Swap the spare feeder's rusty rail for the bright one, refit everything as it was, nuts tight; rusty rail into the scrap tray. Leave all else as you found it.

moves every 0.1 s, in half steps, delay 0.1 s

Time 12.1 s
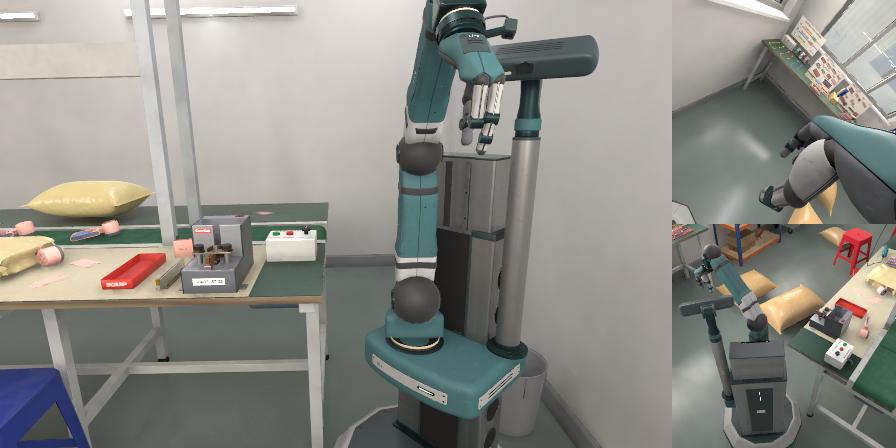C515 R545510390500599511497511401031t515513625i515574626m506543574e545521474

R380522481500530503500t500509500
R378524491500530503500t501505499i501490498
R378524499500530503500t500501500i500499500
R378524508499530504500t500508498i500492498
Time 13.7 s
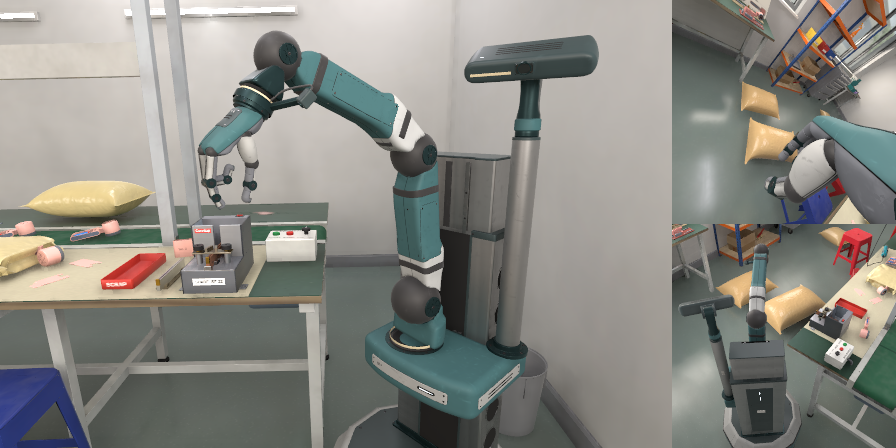C515 R458532410502600509422507437016t515525624i515569626m506544574e541521470

R429528596499526507500
R434530599500526508500
R443530601500524508500
R448530604501526507500
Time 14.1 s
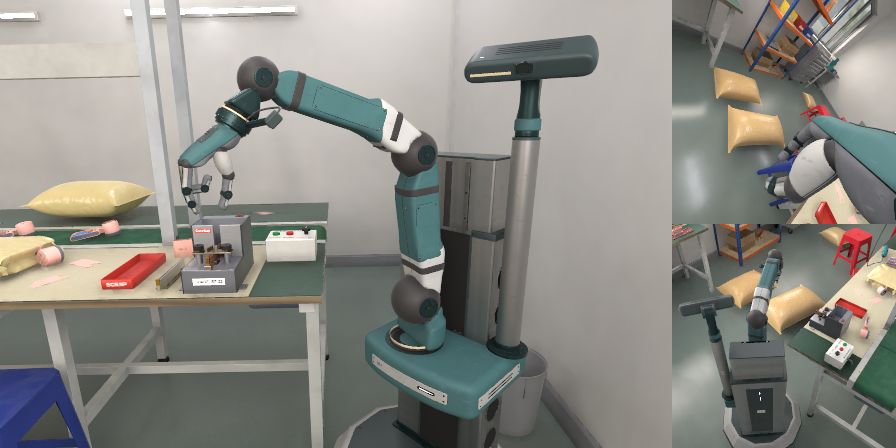C515 R443538428499600508411503454016t515525624i515569626m506544574e542521471

R454530607501526507500
R460530610501524507500
R468530613503524509500
R474532613503526509500
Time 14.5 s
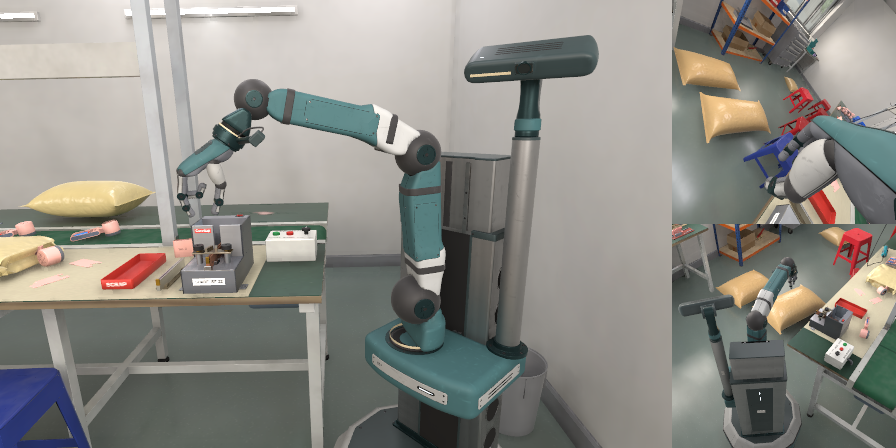C515 R433544449496600508404499471016t515525624i515569626m506544574e544521472

R482532616503526509500
R488532616503524509500
R498532615503524509500
R504532615504524507500
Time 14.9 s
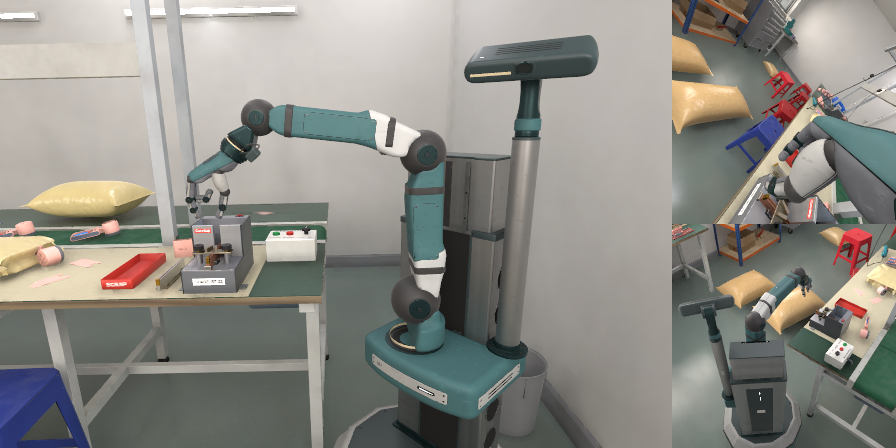C515 R429551472492599510401493489016t515525624i515569626m506544574e547521473

R509530603504522507500
R512526589504520507500
R514520568503514506500
R512516550504510504500
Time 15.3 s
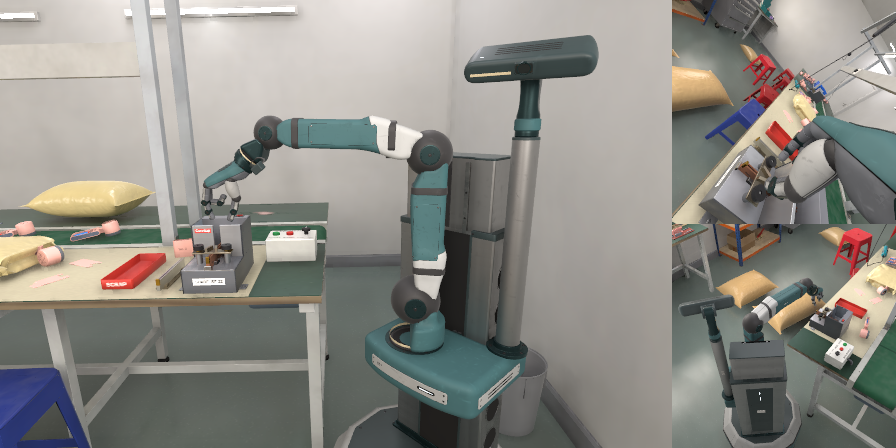C515 R430558492489599513401488505016t515525624i515569626m506544574e551521472

R508510531503506503500
hold
hold
R501500504
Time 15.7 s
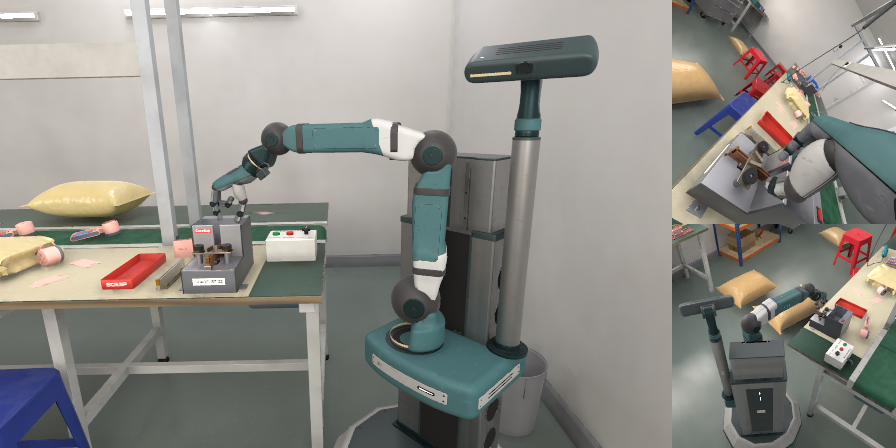C515 R431560499488598515401486509016t515525624i515569626m506544574e552521471

hold
hold
R500500500
hold
Re501490499
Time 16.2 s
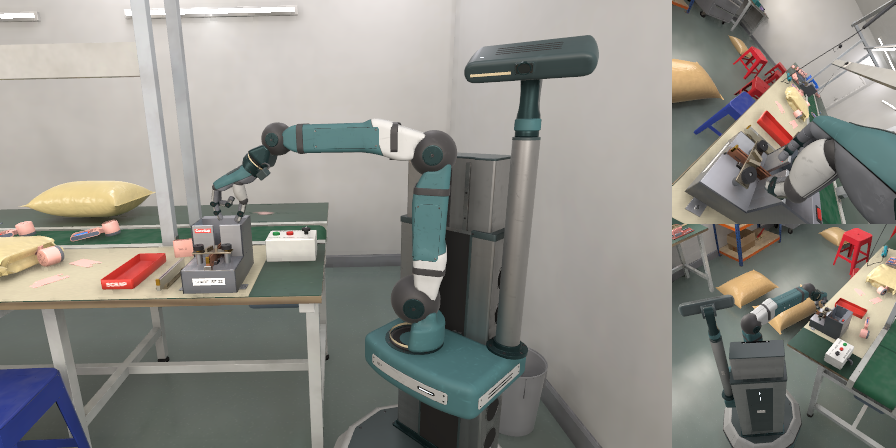C515 R431560500488598515401486509016t515525624i515569626m506544574e552521471

hold
Re501484499
Re501484499
R500502500e501480499
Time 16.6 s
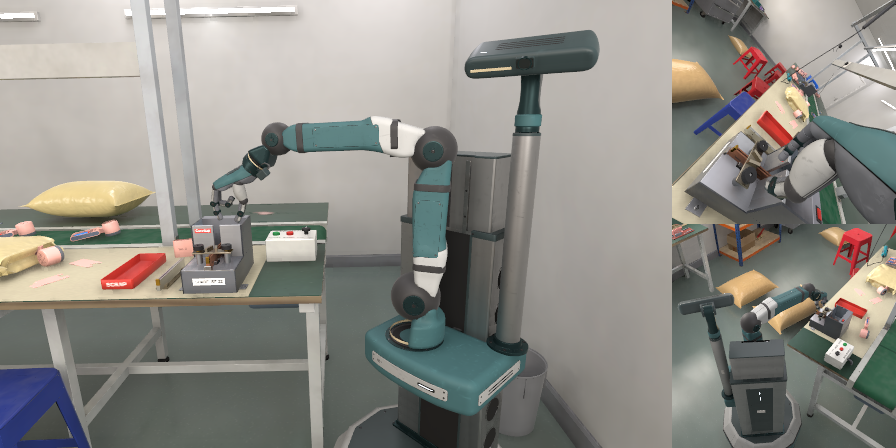C515 R431560500488598515401486509016t515525624i515569626m506544574e552519471

Re501480499
Re501478499
Re500476500
Re500474500
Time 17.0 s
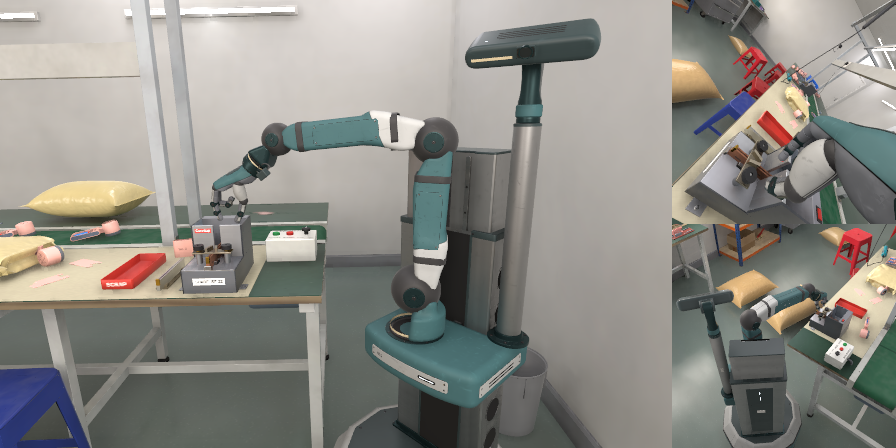C515 R431560500488598515401486509016t515525624i515569626m506544574e552515471

Re500472500
Re500470500
Re499468501
Re497466500
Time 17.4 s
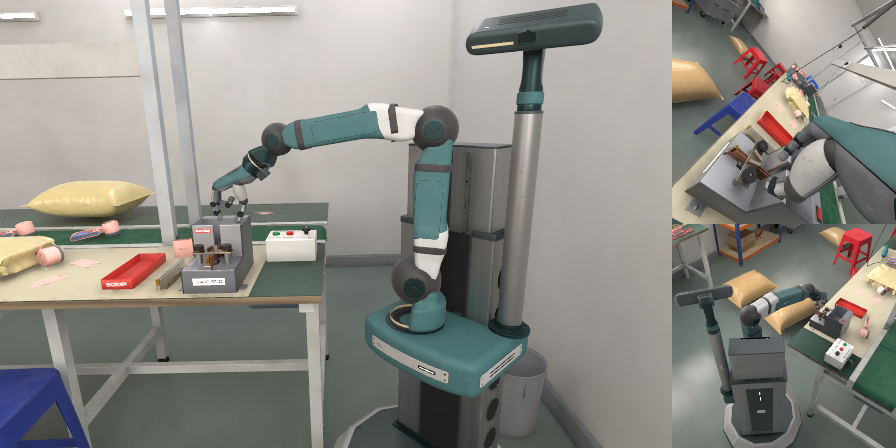C515 R431560500488598515401486509016t515525624i515569626m506544574e552509471

Re497464500
Re496462501
Re496460501
Re493458501
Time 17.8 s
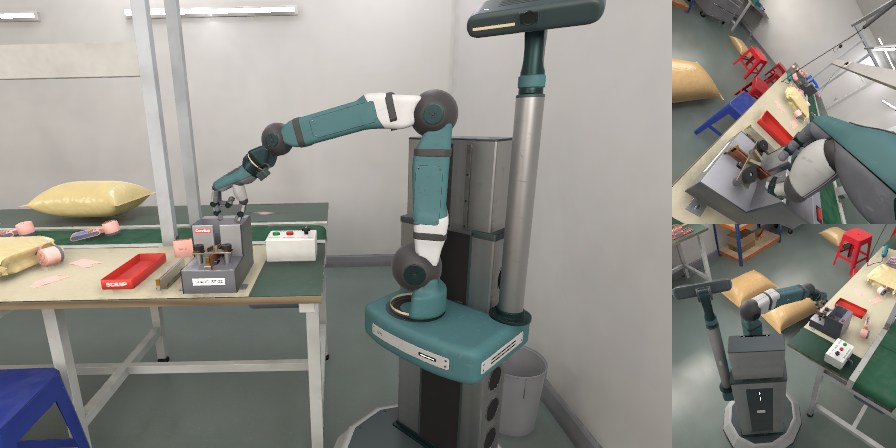C515 R431560500488598515401486509016t515525624i515569626m506544574e552501471

Re493458501
Re491458503
Re490458501
Re489458503
